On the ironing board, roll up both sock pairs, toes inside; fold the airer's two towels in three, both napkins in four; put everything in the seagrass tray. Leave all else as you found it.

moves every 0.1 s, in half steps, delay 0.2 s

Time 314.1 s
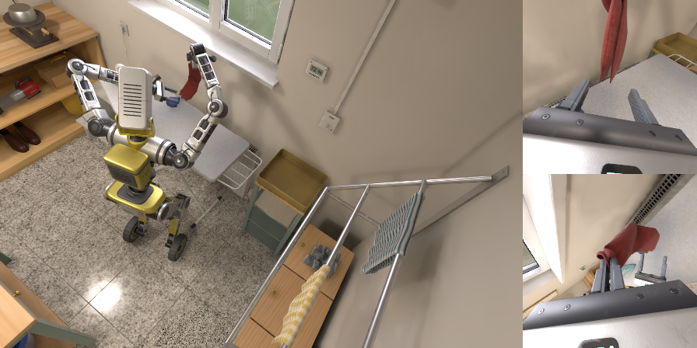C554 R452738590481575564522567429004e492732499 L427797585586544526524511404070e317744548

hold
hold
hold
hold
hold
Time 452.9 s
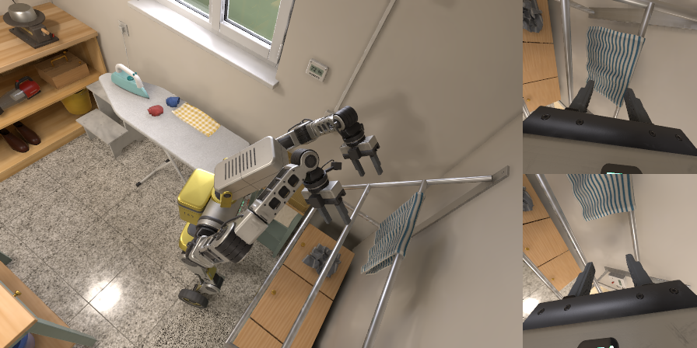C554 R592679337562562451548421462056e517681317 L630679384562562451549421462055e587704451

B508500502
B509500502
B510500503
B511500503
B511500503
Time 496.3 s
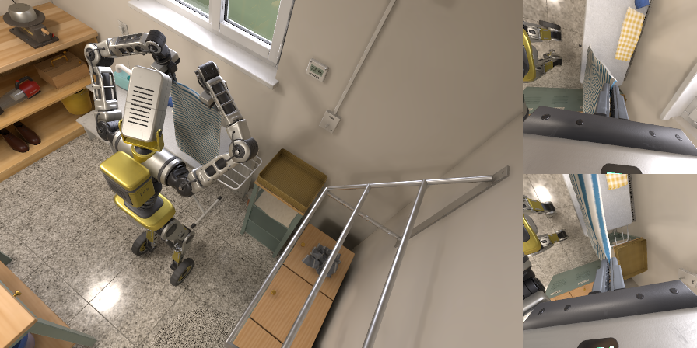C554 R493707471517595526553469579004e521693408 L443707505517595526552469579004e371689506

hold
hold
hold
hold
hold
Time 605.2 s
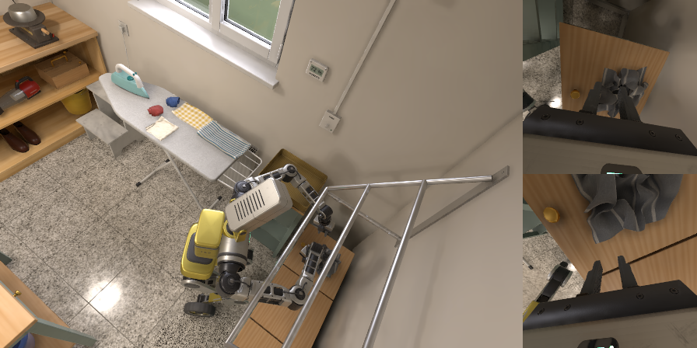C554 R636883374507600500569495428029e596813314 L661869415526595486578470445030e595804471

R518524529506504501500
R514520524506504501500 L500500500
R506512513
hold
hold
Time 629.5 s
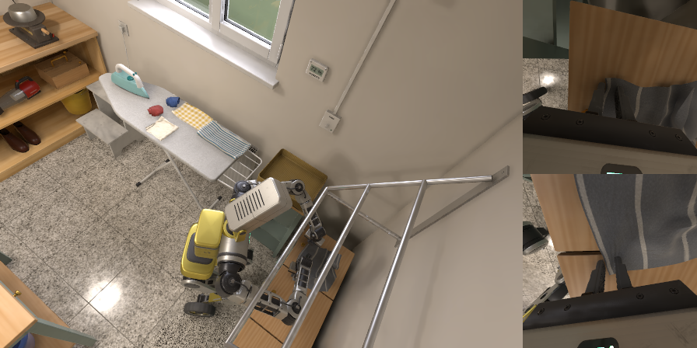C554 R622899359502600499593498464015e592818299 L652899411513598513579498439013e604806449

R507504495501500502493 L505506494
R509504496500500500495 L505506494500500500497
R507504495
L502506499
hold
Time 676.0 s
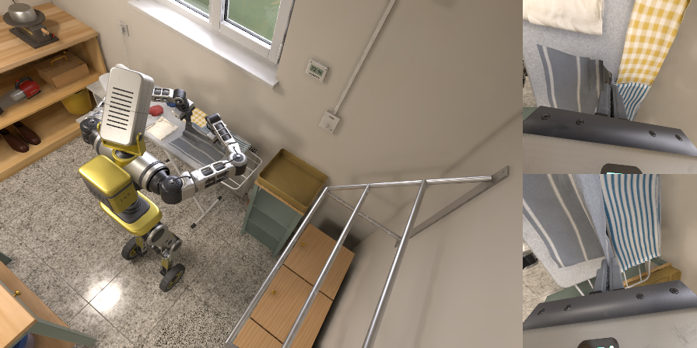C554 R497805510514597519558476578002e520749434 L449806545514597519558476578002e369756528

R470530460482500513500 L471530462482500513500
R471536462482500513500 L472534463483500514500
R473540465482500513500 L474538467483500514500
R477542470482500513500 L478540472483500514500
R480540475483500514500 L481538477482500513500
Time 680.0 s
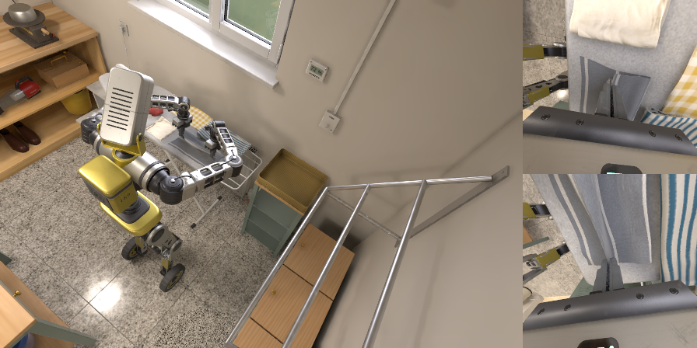C554 R488823498489598485559518579002e516758438 L439824532489598486559518579002e375764527

R487512485495500503500 L489508488
hold
hold
L500500500
R500500500498500501500 L499500498498500501500
R498502497490500507500 L498502497490500507500
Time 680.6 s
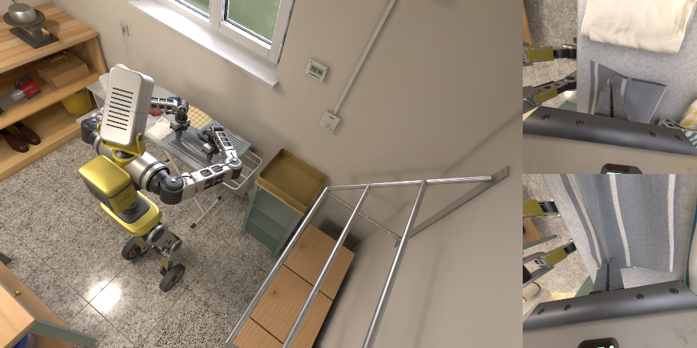C554 R484827493486597481558524578002e516761437 L436827528486597481558524578002e373766526

R495506493483500514500 L495504493481500515500
R493510490480500517500 L494508495480500517500
R493512490480500514500 L494510495481500515500
R493510493487500509500 L495514496487500509500
R495512493 L496516498
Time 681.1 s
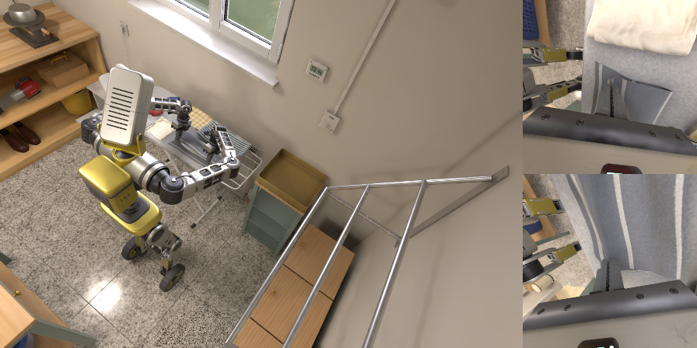C554 R483829492477592469555539574002e513763439 L435828527477592469555538574002e378767525

R498512497503500498500 L498516501506500498500
R503510500510500490500 L501514502513500494500
R502508503517500486500 L501512502518500487500
R502506503521500485500 L502508503519500485500
L500504503512500489500
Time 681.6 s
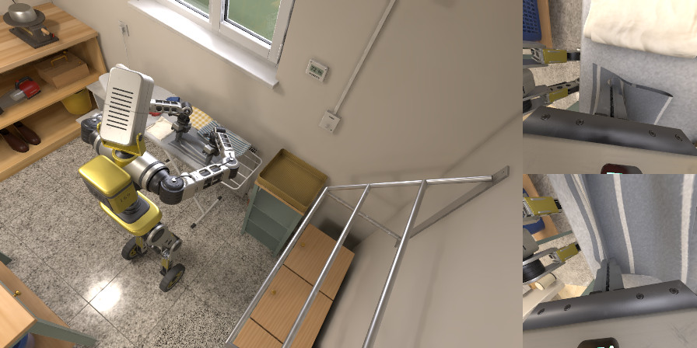C554 R483832491478593470556537574002e512765440 L435832527477593471555537575002e379769525

R501500502505500497500
R501500502 L501502502502500499500
hold
hold
hold
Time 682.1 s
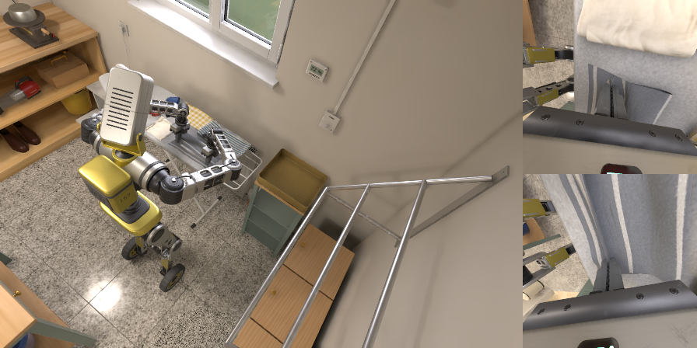C554 R483832492483596478558528577002e515764437 L435832527484596478558527577002e374769525

hold
R503504500510500490500 L500502500511500492500e481492504
R503506500522500482500 L501504502521500485500
R502506499527500479500 L500506503526500482500
R500506500525500483510 L498508501525500480510
R500504500518500487506 L500506500519500485506
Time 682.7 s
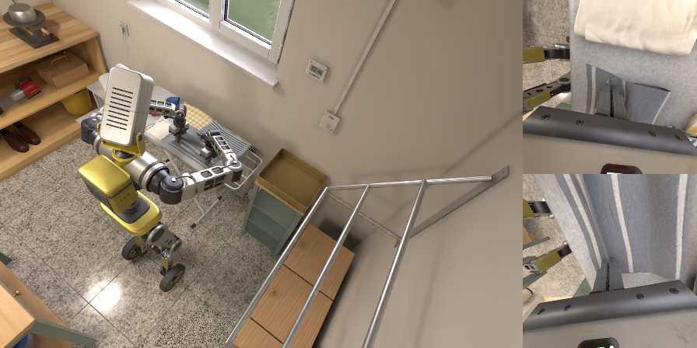C554 R483833492491599488559515579002e517763435 L435833527491599488559515579002e370768526

R501504502511500492500 L500504500510500490500
R498502501505500497507 L502502499505500497506
R499502498502500499513 L499502498502500499512
R499502498 L499502498
R499502498498500501506 L498502497498500501506
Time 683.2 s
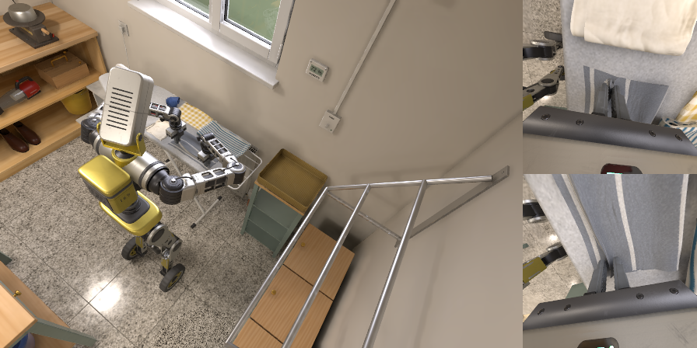C554 R483833491500600500560500580019e520762431 L435833527500600500560499580019e364768526

R498502497
R498502497500500500506 L498502497500500500506
R497502495 L497502495
R497502495500500500505 L497502495500500500505
R497502495 L495502493
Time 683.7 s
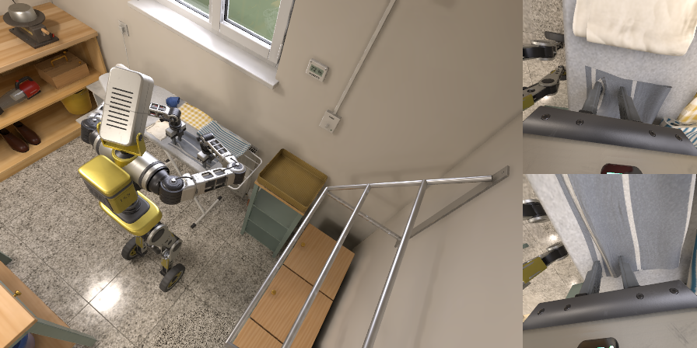C554 R482833491500600500560499580031e520762431 L434833527500600500560500580031e363768526

R497500495 L497500495
R498498497 L498498497
R499494498 L499494498
R501484502 L501484502
R502472503 L502472503
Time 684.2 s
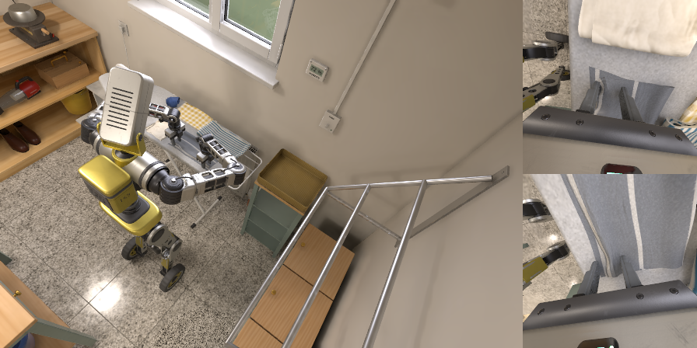C554 R482833490500600500560500580036e520762431 L434833526500600500560500580036e362768526

R503464505 L503464505
R503462505 L505462507
R503474505 L503474505
hold
hold
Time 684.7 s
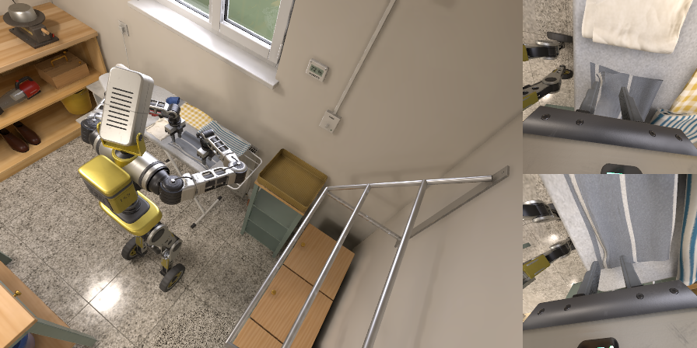C554 R482825491500600500560499580036e521759430 L434825527500600500560500580036e362765527

R498500501 L500500500
hold
hold
R499500498 L499500498
R498500497 L498500497 B502500500
R497500495 L497500495 B503500500
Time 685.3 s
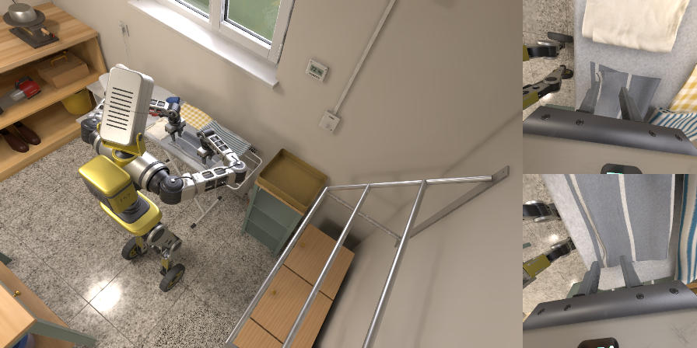C554 R482825491500600500560500580036e521758431 L434825527500600500560500580036e362764527

R494500492 L494502492 B505500500
R492500489 L492502489 B507500500
R491500484 L490500485 B509500500
R490502482 L489500484 B510500500
R487502482 L487500482 B511500500
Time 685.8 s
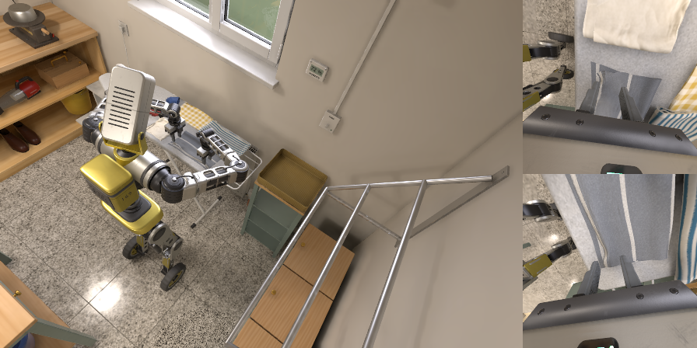C554 R482824491500600500560499580036e522758432 L434825526500600500560500580036e362765528

R485500479 L485500479 B512500500
R484500477 L484502477 B514500500
R483500475 L483502475 B515500500
R483502475 L483500475 B516500500
R482502474 L482500474 B516500500
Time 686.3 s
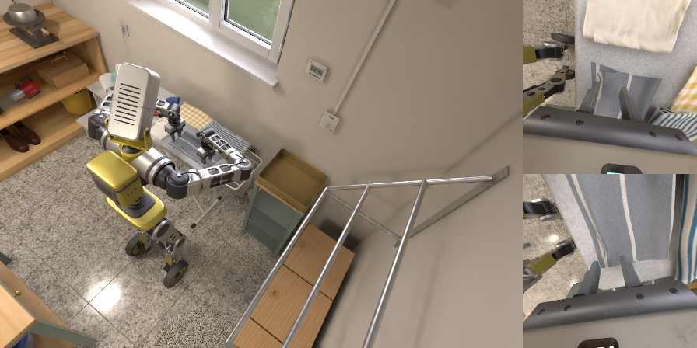C554 R482825490500600501560499580036e527759435 L434825526500600500560500580036e362765533

R481500472 L482500471 B516500500
R481500472 L481500472 B516500500
R481500472 L481500472e487494499 B517500500
R481500472 L481500472 B517500500
R482500474 L482500474 B517500500
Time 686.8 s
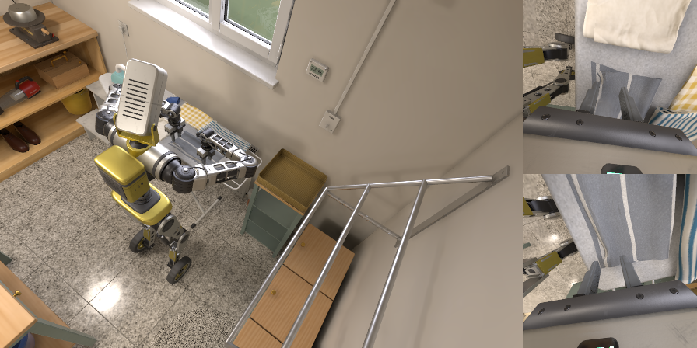C554 R482825490500600500560499580036e533759440 L434825526500600501560499580036e363765539

R482500474 L482500474 B516500500
R483500475 L483500475 B515500500
R484500477 L484500477 B514500500
R485500479 L485500479 B513500500
R486500480 L486500480 B512500500
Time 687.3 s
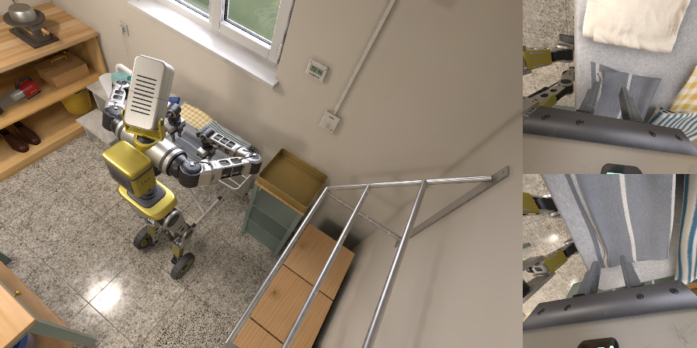C554 R482825491500600500560499580036e538760446 L434825526500600500560500580036e365765546

R487500482 L487500482 B511500500
R489500484 L490500485 B509500500
R491500487 L491502487 B507500500
R493500490 L493500490 B506500500
R495500493e501494502 L495500493 B505500500
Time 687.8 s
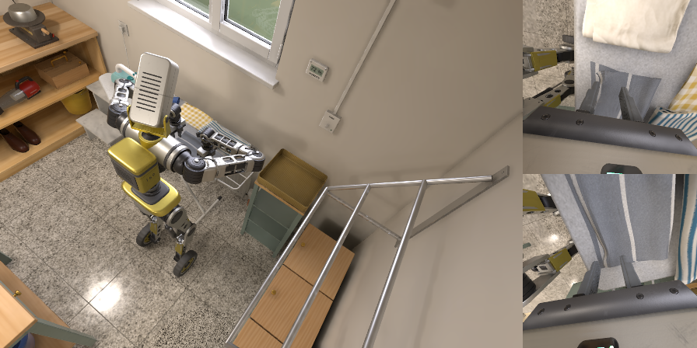C554 R482825491500600500560500580036e542761450 L434825527500600500560500580036e366765550

R498500497 L498500497
hold
hold
hold
hold
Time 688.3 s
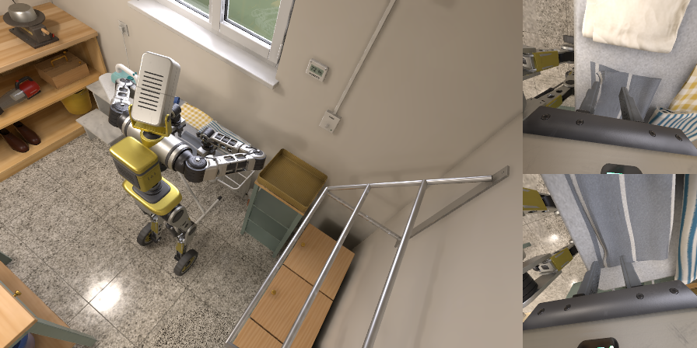C554 R482825491500600500560500580036e543761452 L434825526500600500560500580036e367766552

R500500500500484497500 L507496507500516500500
R500498497501468494500 L515492514500530500503
R502498496501462494500 L523490518501538502500
R502498496501462494503 L527490518501538502500
R501496494501462494500 L533488516500538500500
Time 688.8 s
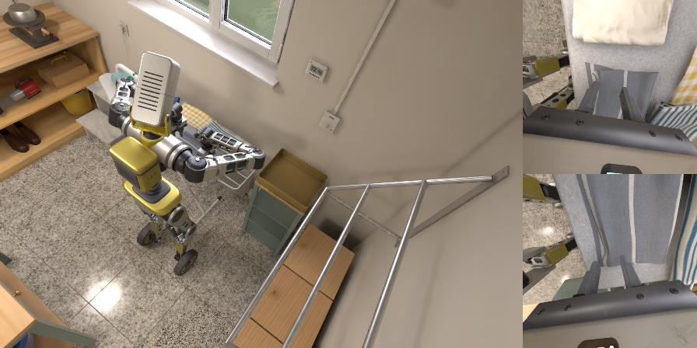C554 R482824490503600501547498588036e542760453 L436824528500600500570500571039e368765552

R501496494501462494500 L539488517502538499500
R501496494501462494500 L544490513502538499500
R501498494501464494500 L548492510501536502500
R500498493501464494500 L552492505501536502500
R501498492501462494500 L555494498500538500503
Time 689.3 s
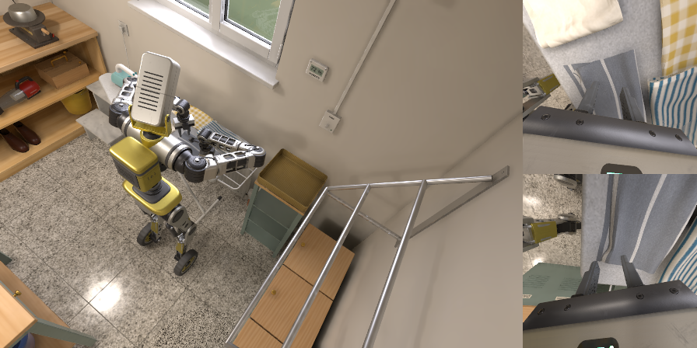C554 R483824489507600504514495599039e542757454 L446821532500600501591500542039e376764554

R503498493501462494500 L557496494500538500500
R504500492501462494503 L560498492502536499500
R504502492501462494500 L561500486502536499500
R505502494501464494500 L562500484500538500500e563492493
R507502495501464494500 L559502480501538502500
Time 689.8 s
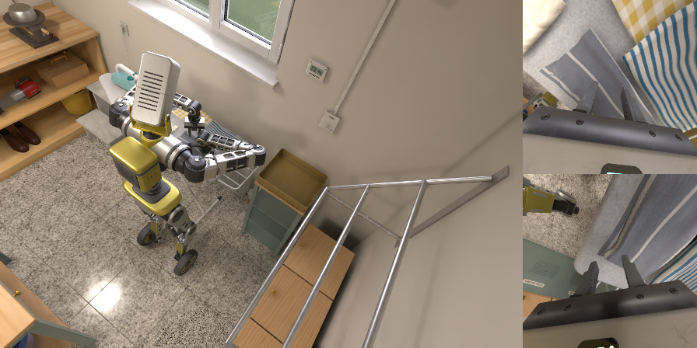C554 R483823487510599508479495598042e543755454 L461820532500600502600500509042e392763554

R508504497501462494500 L558502479503536500500
R509506499501462494500 L558506474502536499500
R507508500501462494500e503484498 L557506473500538500500
R505508504501462494500e500484503 L555508471500538500500
R503506505503462493500e501488502 L551508469500538500500
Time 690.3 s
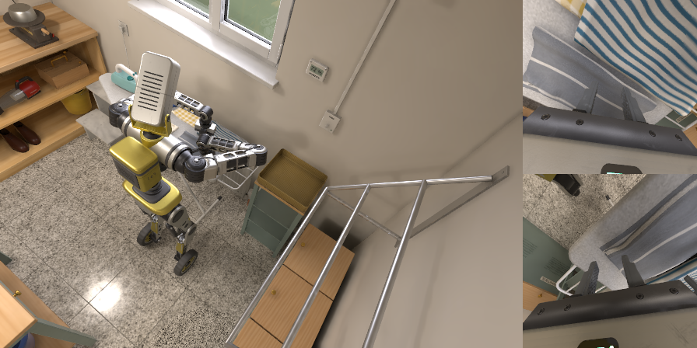C554 R485825486512599512447496585042e544753453 L477821526500600503597501475042e409762551

R503506505501464494500 L549510468502536499500
R506506505501466494500 L546510468502534499500
R505506507502474496500 L543512467500526500500
R503506505500486497500 L539512468500516500500
R503504505500494500500 L534512469
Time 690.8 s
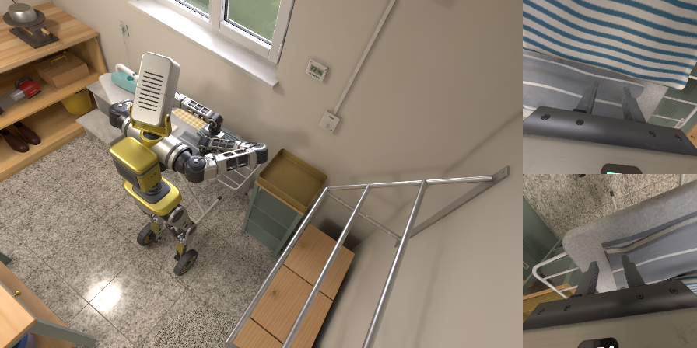C554 R487826487512598518422498562042e544750453 L490823518500600503583502445042e423763545

R502504506 L530512469
R503504505 L525514470
R502504503 L522512472
R502504503 L517510476
L513510481
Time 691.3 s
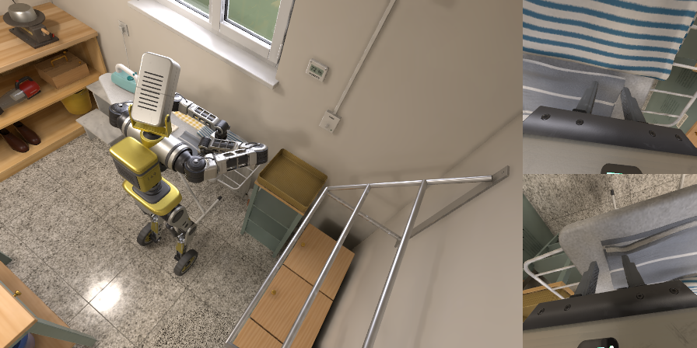C554 R487828489511598519419498559042e544750453 L499827510500600503581502441042e432765537

L506506488
R498500501
hold
hold
R500508500 L501508502
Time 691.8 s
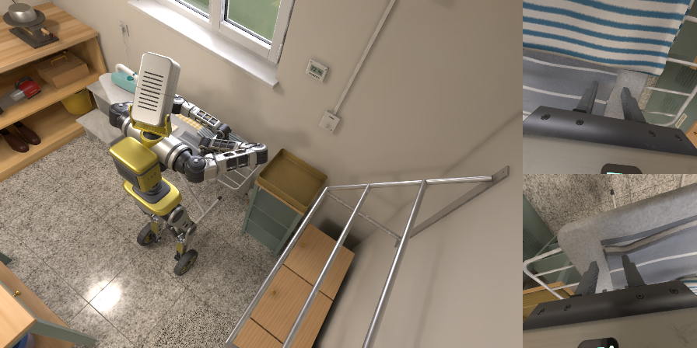C554 R487828489511598519419498559042e544750453 L501828506500600503581502441042e436766534

R500516500 L500516500
R500520500 L500520500
R500520500 L500520500
R500518500 L500518500
R502514499 L500514500
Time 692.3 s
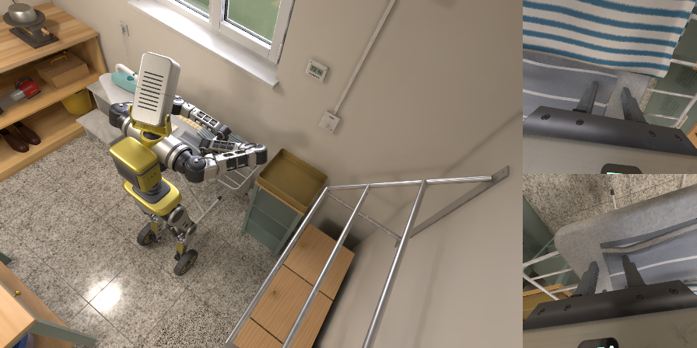C554 R487831489511598519419498559042e544752453 L501831506500600503581502441042e436767534

hold
R500506500500500500495 L500504500500500500495
L498504501
R498506501499500498495 L497504502500500500493
R497506502 L495504503
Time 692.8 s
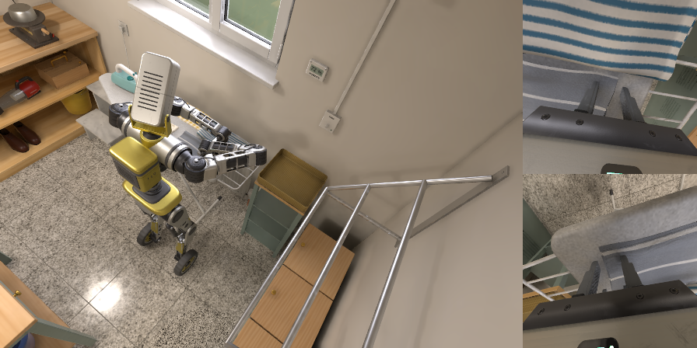C554 R487833489511598519419497559037e544753453 L501833506500600504581502441037e436768533

R497506502497500500495 L495504503500500500495
R495506503 L493504505
R498506504499500498495 L496504505498500501495
R496506505500500500500 L495504506
R495506503500500500495 L495504506500500500495
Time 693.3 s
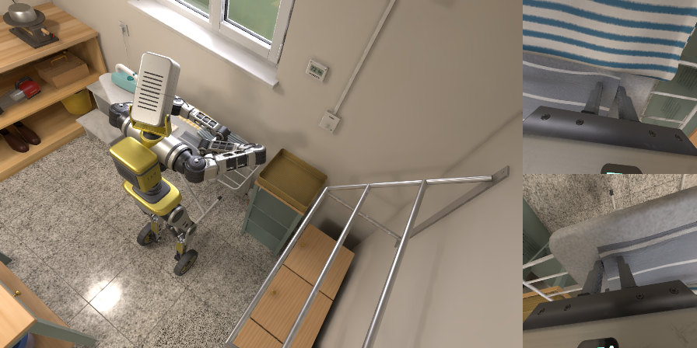C554 R486833490511598519419498559023e543754454 L500833507500600504581502441022e435768534

R495506503 L493504507
R493506505500500500494 L493504507500500500495
R493506505 L492504506
R493506505498500501492 L493504505500500500495
R492506506498500501492 L493504507
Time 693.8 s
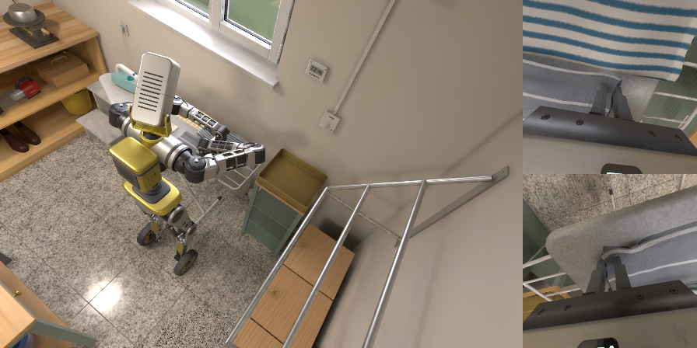C554 R485833491511597519419498559016e542754456 L499833508500600503580502441013e434768535

R492506506500500500495 L493504507500500500497
R493506505500500500495
R497506502498500501495
R498504501 L496500505
R497500502 L496496505501498502497
